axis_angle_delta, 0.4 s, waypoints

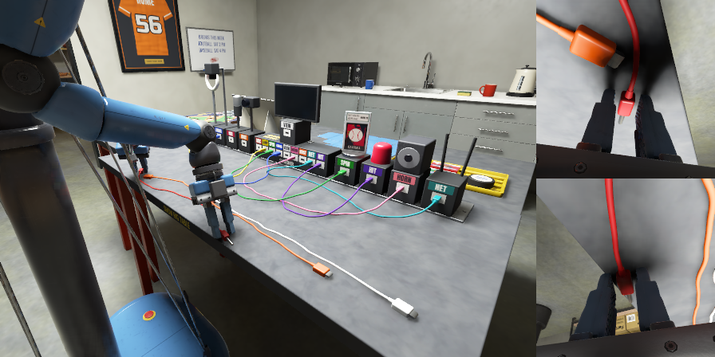R 162 -303 18, -9 -42 -90, 98 -21 0, 24. L 194 242 19, 23 36 -91, -84 54 0, 24. Base. Camera -149 -762 377, 65 65 -39, 70 -71 -1

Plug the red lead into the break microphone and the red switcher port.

right position: 0.0 0.1 0.1; rotation: 0.50 -0.84 0.20 0.5; gripper: 0.0
left position: -0.1 0.0 0.0; rotation: -0.58 -0.41 -0.71 0.7; gripper: 0.0
base: 0.0 0.0 0.0
